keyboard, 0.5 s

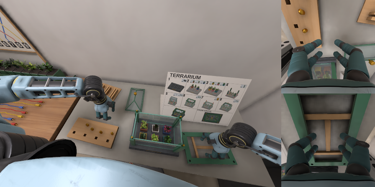R 360 603 98, 0 100 -1, -2 -1 -100, 57, tips 19 -37 131, 19 37 131, -19 37 131, -19 -37 131. L -180 515 252, 0 100 0, 25 0 97, 30, tips 19 23 131, 19 -23 131, -19 -24 131, -19 23 131. Base. Head 15 53. Camera 635, 0 80 60, 100 0 0

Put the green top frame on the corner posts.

R> f5 z9 thumb 0 -6 0 index 0 6 0 middle 0 6 0 ring 0 -6 0
